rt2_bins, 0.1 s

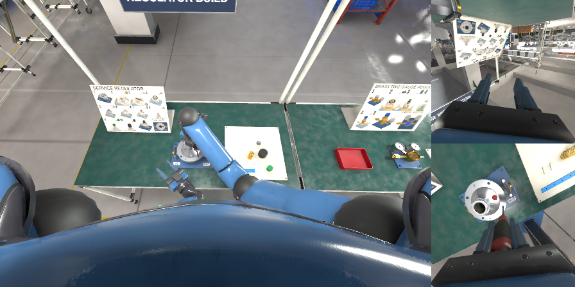R 436 104 237, 0 0 -100, -34 -94 0, 30. L 346 258 176, 65 76 3, -75 63 22, 49. Base. Camera 93 1 942, 45 1 -89, 2 -100 0

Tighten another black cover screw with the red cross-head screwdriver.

0 128 128 127 128 128 109 253 128 128 128 128 128 128 123 128 128 128
